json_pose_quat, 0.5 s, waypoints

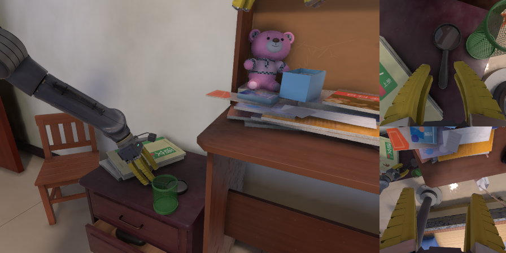R 651 -187 579, 0 0 -100, 3 -100 0, 110. L 594 185 44, 37 -34 -87, -67 -74 0, 51. Camera 218 -428 538, 63 68 -39, 74 -68 1
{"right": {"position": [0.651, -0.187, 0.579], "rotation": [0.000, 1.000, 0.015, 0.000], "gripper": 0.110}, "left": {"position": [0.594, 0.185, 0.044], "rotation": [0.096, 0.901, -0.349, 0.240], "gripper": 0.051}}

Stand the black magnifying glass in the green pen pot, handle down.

{"left": {"position": [0.596, 0.184, 0.025], "rotation": [0.094, 0.901, -0.349, 0.240], "gripper": 0.011}}
